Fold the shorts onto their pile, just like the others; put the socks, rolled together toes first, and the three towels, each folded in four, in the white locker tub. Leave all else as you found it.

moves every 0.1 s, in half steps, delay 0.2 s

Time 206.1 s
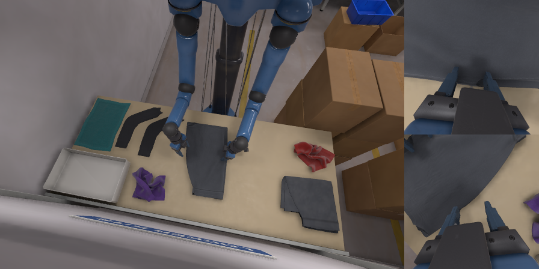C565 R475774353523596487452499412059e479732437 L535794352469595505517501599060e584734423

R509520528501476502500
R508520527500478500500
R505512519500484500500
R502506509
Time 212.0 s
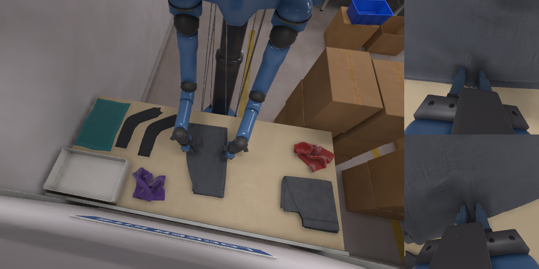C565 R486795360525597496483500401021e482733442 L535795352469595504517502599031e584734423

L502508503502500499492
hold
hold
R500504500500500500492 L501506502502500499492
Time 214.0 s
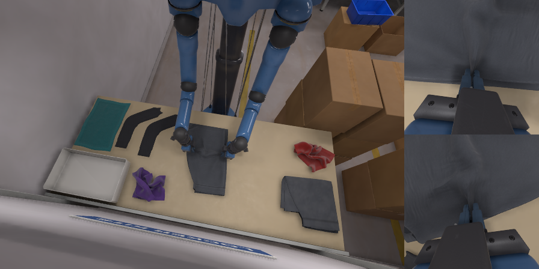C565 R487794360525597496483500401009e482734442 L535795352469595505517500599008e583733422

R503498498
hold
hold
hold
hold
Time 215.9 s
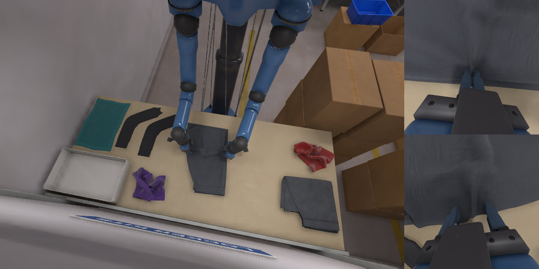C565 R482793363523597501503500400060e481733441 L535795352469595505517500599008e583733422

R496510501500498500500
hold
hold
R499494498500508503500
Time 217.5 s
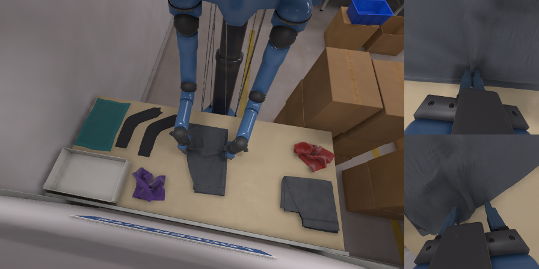C565 R479792362513599502455507411060e482733440 L535794352469595505517500599008e583733422

R500502500507534505497
R499502498507532505500
R499502498507530505500
R500506500505526503500
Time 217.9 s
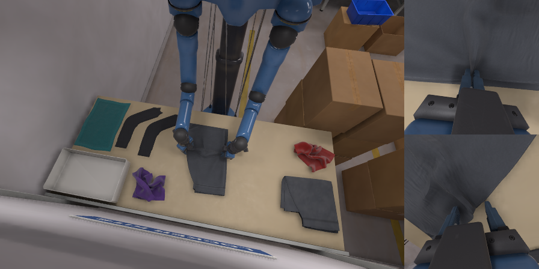C565 R479793362510599504435510424060e482733439 L535795352469595505517500599008e583733422

R500510500501520502500
R499512498500516503500
R500514500500512503500
R502510499501508502500
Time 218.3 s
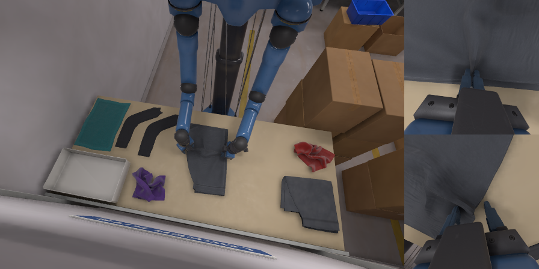C565 R479794362509599505421510439057e482733438 L535795352469595505517500599008e583733422

R502504499500502500500
R500502500
hold
hold
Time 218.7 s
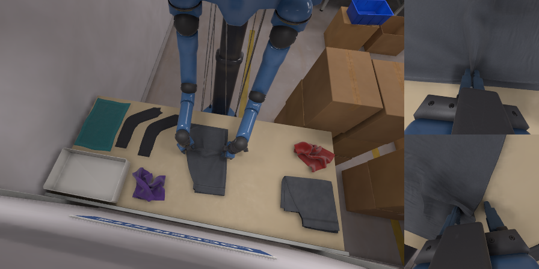C565 R479796362508600505417509445057e482733439 L535795352469595505517500599008e583733422

R500504500
hold
hold
R500506500
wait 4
R500504500502500499500
hold
R500506500
hold
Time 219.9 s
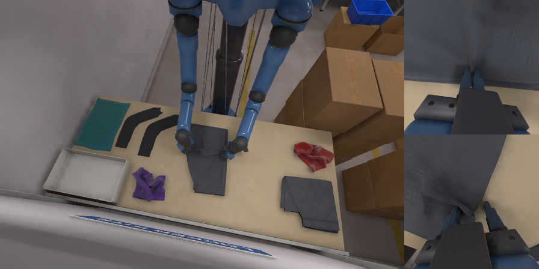C565 R479796362507600505417509444057e482733439 L535794352469595505517501599008e583733422

hold
R503506500502500499497
R503504500
R504504502500500497493
R505504503502500496500
R507504505502500496488
R509504505
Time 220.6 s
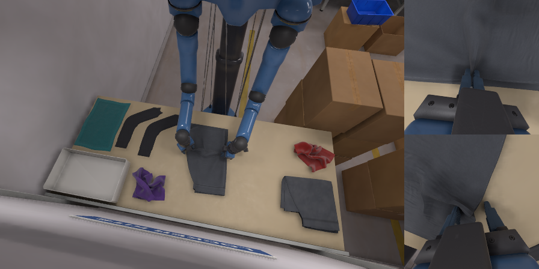C565 R479796362508600505417509445058e482733439 L535795352469595505517500599008e583733422

R509504505503498498486
R507504505505498496500
R505504503502500496496
R505504503502500496500
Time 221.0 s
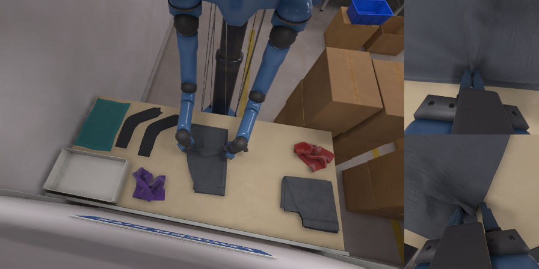C565 R480796363509599506417510444042e483733439 L535794352469595505517500599008e583733422

R507504505502500496495
R507506505503500495500
R507504505503500495495
R508504504503500495500
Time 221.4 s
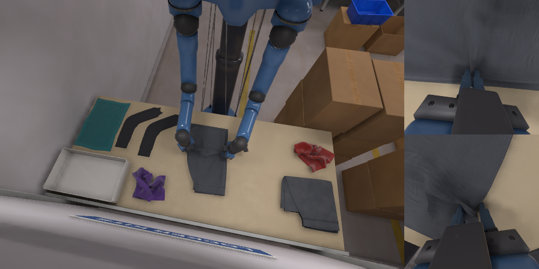C565 R481796363510599506418512445035e482733439 L535795352469595505517500599008e583733422

R508504504505500496495
R508506504505500493500
R507504505505500493496
R508504507505498493500
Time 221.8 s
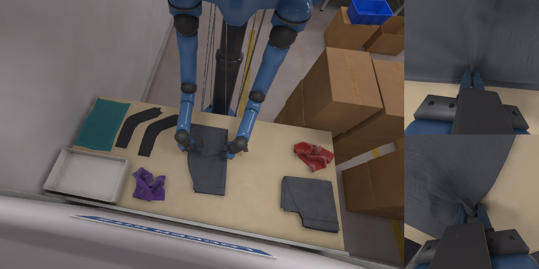C565 R482796364513599509418515445026e482733438 L535795352470595505517500599008e583733422

R507504505504500492495
R508504504505500491500
R508504504508500491495
R507506505508500491500
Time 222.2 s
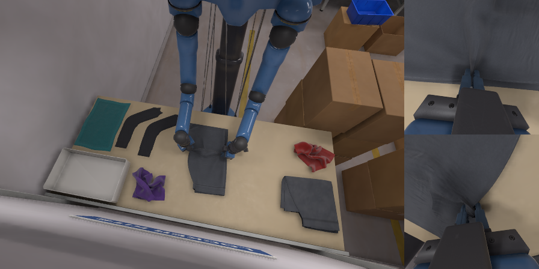C565 R482796365517598511419520445019e482732437 L535795352469595505517500599008e583733422

R507504505504500492492
R509506505503498495492
R505504503
hold
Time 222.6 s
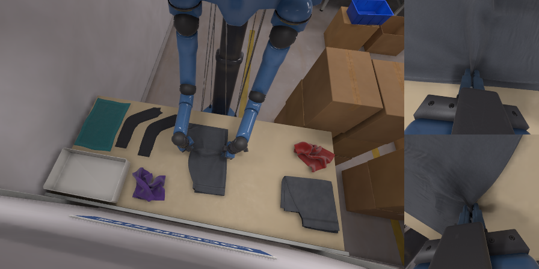C565 R483796365523596515420527446008e481732435 L535795352469595505517500599008e583733422

R503502500
hold
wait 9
R499492498498496501500 L500496500500500500500
R500478497498492501500 L502484499498500501500
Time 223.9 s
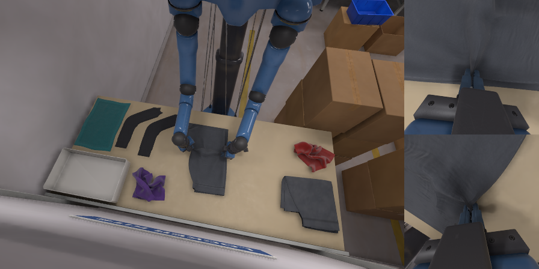C565 R484796366523596516421528446008e481732435 L535795352469595505517500599008e583733422

R499470496497490500500 L502474499497500500500
R498466494496488501500 L500468500497500500500
R499464496497488502500 L499464498496500501500
R499460496497488502500 L499462498496500501500
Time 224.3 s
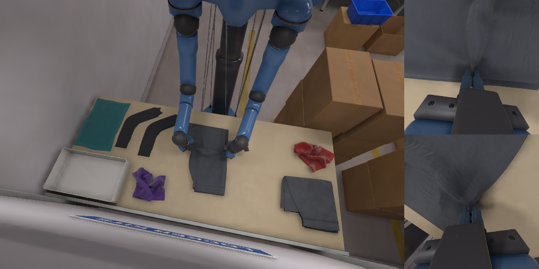C565 R484792365522596516423527442007e481732435 L535791352469595504517501599007e584734423

R498458494496486501500 L500460497
R498458494496484501500 L500460497497500500500
R498458494497486502500 L499460498496500501500
R498462494498486501500 L500460500496500501500
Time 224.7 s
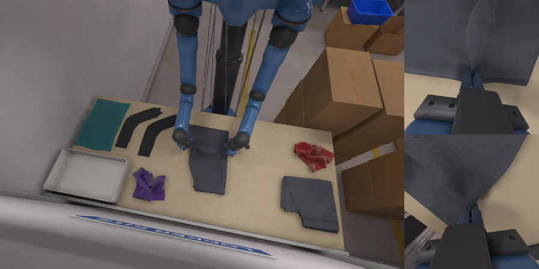C565 R484783364519597515429524434007e482732435 L535783351469595501517504599007e584734424

R499476496498490501500 L500460500496500501500
L500464500
R500498500 L500478500498502501500
hold
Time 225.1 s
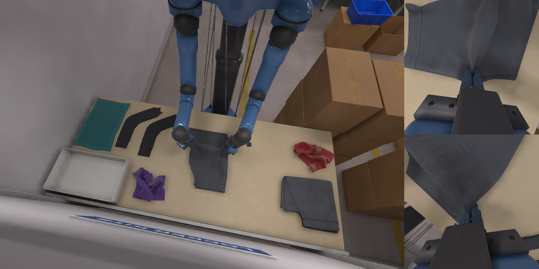C565 R483775363517598514436522426007e482731433 L535774351469595498516508598007e584734425

hold
hold
hold
R499486498493496501500 L500490500493500501500
R499474496487492503500 L500478500485498504500
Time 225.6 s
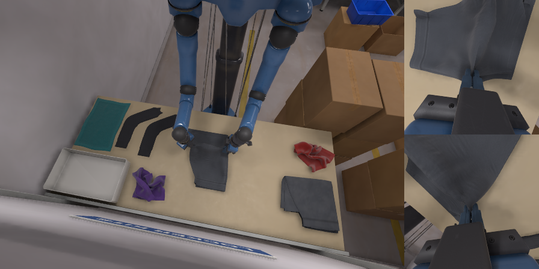C565 R483775363516598514436522426007e482731433 L535772351468595498517508598007e584734424

R499466496484490505500 L500472503482498504500
R499462498481490505500 L501470502480500503500
R498460497481490505500 L502466499478500504500
R498458494479490506500 L500462497478500504500
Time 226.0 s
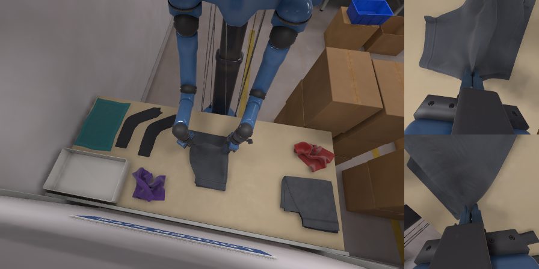C565 R483770362514599507439514422007e482732435 L535768351466594489516517597007e585734428

R498456494479492506500 L500460497477500506500
R499452496477496506500 L500454497475500504500
R500448497475498504500 L500448497475500504500
R500446497475498504500 L500446497474500505500
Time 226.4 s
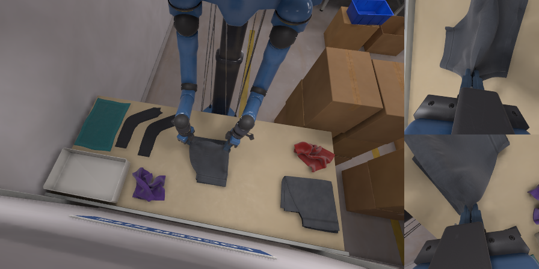C565 R482761360510599492445499417006e483733439 L535760350463589473515535593007e588735434

R502446496474500505500 L502446496475500504500
R503446495475500504500 L502446493478500504500
R503444488480500503500 L502444486481500505500
R501444482482500504500 L503444478482500504500
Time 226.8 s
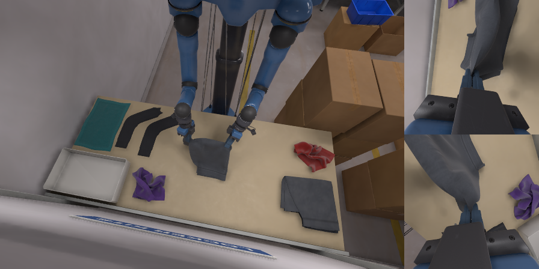C565 R483749360506596473446480418006e483734444 L535748349461581457514552584007e590735439

R502444476484500502500 L503446472484500502500
R502446470484500502500 L502450470484500502500
R503452468485500504500 L503456468485500504500
R503460468487500503500 L503462468487500503500
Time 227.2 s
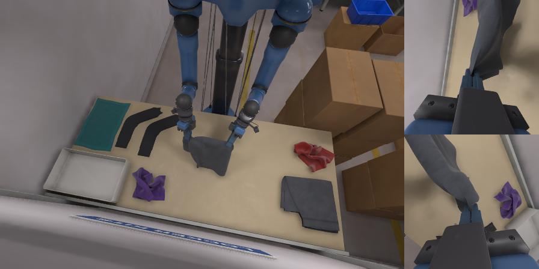C565 R483737356504591459447467422006e484734442 L536736345458573446513563576007e590735438

R501466469491500502500 L501470469491498502500
R500472467494500502500 L501474466496498501500
R499476463496500501500 L502478463497500500500
R499480460 L498482461497500500500
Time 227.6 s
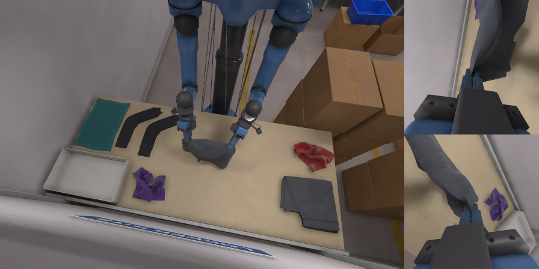C565 R483727348502587450448459426006e484731433 L536727337457567439511570570007e586735430

R498482458497500500500 L498484461497500500500
R498484461 L499486463
R496488462497500500500 L497488464498500501500
R497492467 L498492468
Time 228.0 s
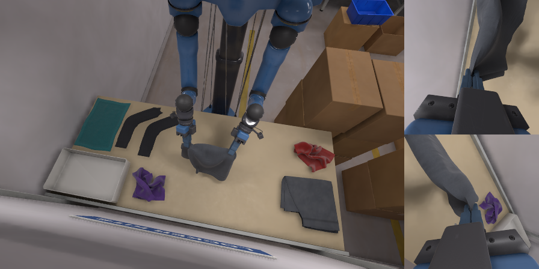C565 R483723340502586449448457426006e484729426 L536723329457566439511571569007e584734424

R500494480 L500494480497500500500
hold
hold
hold
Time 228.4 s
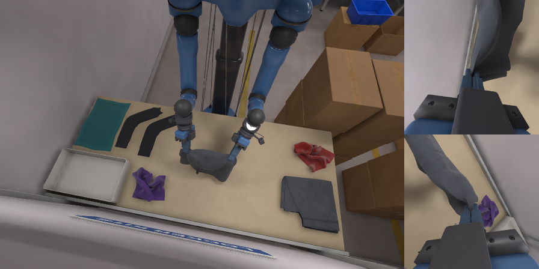C565 R483722332502585448448457427006e483727421 L535722322457566438511572569007e582732418

hold
hold
R498498501 L501498502
hold
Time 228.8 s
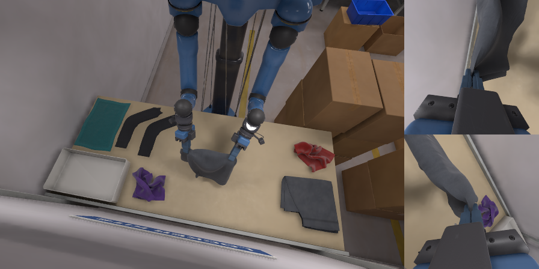C565 R483721333502585448448456427006e483727421 L535722322457565438511572568007e582732418

hold
hold
hold
hold
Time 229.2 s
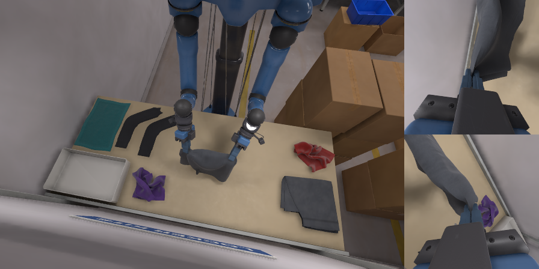C565 R483721333502585448448457427006e483727421 L535722322457566438511572568007e582732418

hold
hold
hold
hold
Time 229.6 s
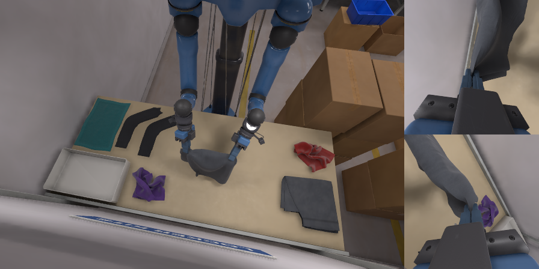C565 R483721333502585448448457427006e483727421 L535722322457565438511572568007e582732418

hold
hold
hold
hold
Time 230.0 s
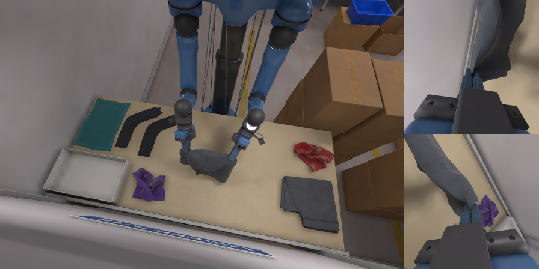C565 R483721333502585448448457427006e483727421 L535722322457565438511572568007e582732418

hold
hold
hold
hold
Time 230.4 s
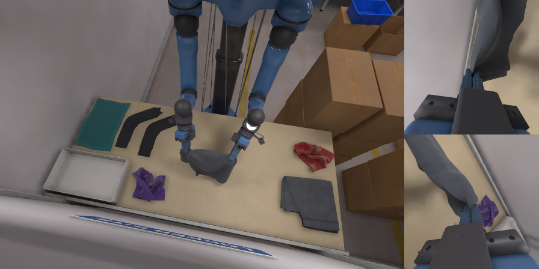C565 R483721333502585448448457427006e483727421 L535722322457565438511572568007e582732418

hold
hold
hold
hold
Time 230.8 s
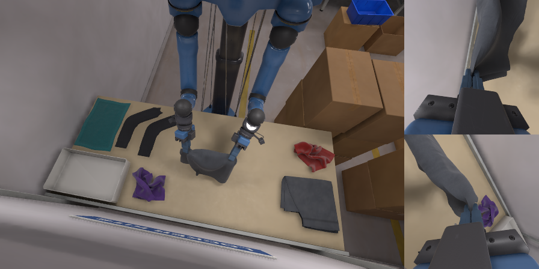C565 R483721333502585448448457427006e483727421 L535722322457565438511572568007e582732418

hold
hold
hold
hold
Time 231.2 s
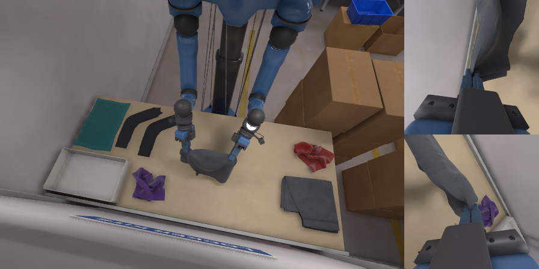C565 R483721333502585448448457427006e483727421 L535722322457565438511572568007e582732418

hold
hold
hold
B501504501
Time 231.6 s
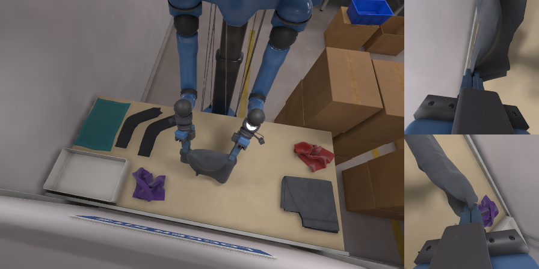C565 R483721333502585448448457427006e483727421 L535722322457565438511572568007e582732418

B502513503
B503524507
L509500498 B504535510
B506544512
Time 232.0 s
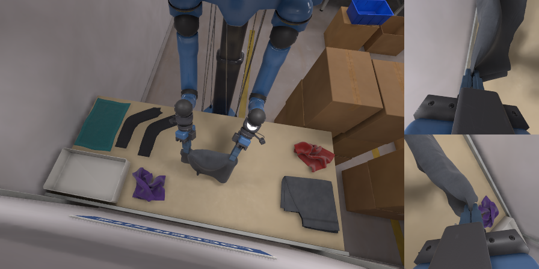C565 R484721332503585448448457427006e486727420 L537721322458566438511572568007e585732417

B507552514
B507557516
B507559517
R500498503 B507560517
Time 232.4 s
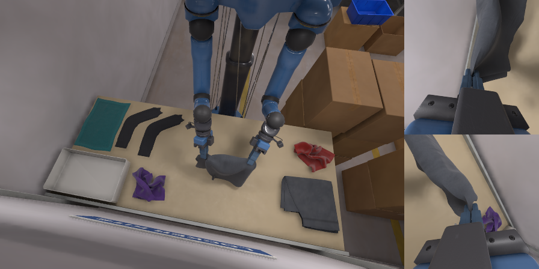C565 R508721324504585448451457425006e505727412 L561722316460566436508572569007e605732413

B507559516
B507556515
B506551514
B505543513
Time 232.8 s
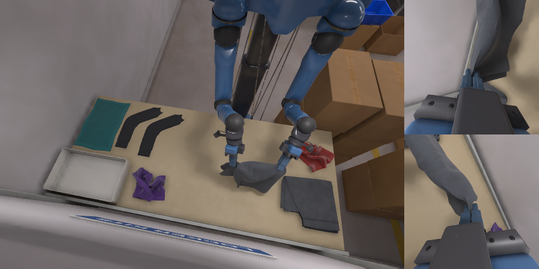C565 R542722314507585448455457422006e534727402 L595722309463566434505572569007e633732409

B504534510
B504524507
B502513504
hold
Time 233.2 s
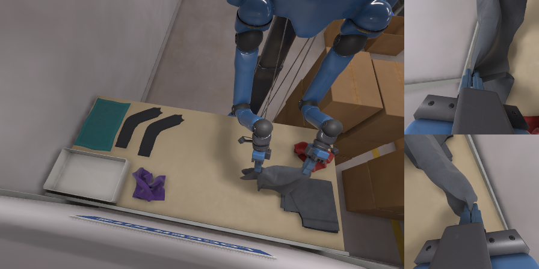C565 R568721308508585449458456420006e556727396 L622722305465565433502572569007e655732406

hold
hold
hold
hold
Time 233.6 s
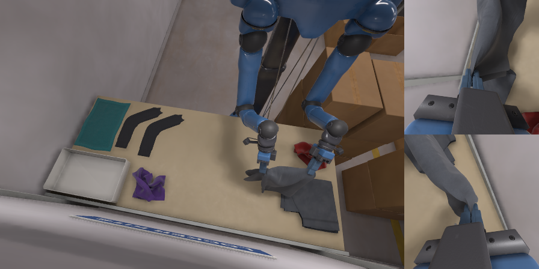C565 R572722308509585449458456420006e560727395 L625722305466565433501572569007e658732406

hold
hold
hold
hold
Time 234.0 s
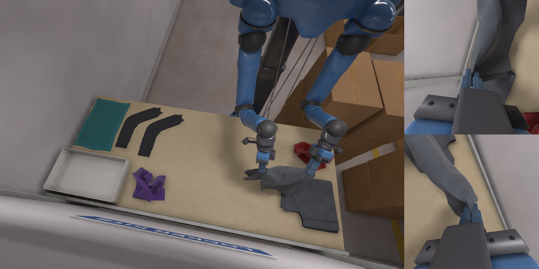C565 R572721308509585449458456420006e560727395 L625722305466565433501572569007e658732406

hold
hold
hold
hold
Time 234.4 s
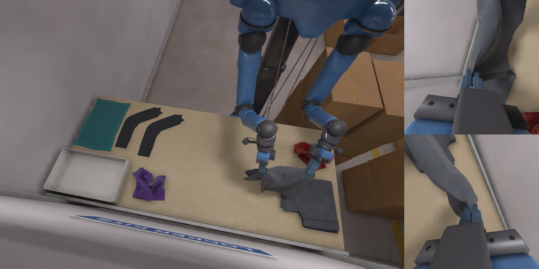C565 R571722308509585449458457420006e560727395 L625722305466566432502572569007e658732406

hold
hold
hold
hold
